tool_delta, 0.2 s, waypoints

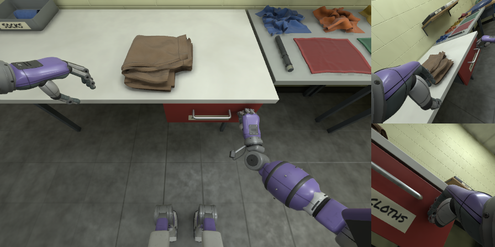R 247 554 343, 1 57 82, 0 -82 57, 0, tips 14 37 124, 21 46 123, 4 44 122, -12 50 121. L -294 320 270, 12 98 17, -56 21 -80, 43, tips 15 -18 124, 21 -76 125, 4 -76 125, -12 -76 122. Base. Head 0 62. Camera 1253, 0 88 47, 100 0 0

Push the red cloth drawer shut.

R499507510500500500500t500503498i501506502m499505503r500502500 L499499501500500500499t500500500i500500500m500500500r500500500 B500500500
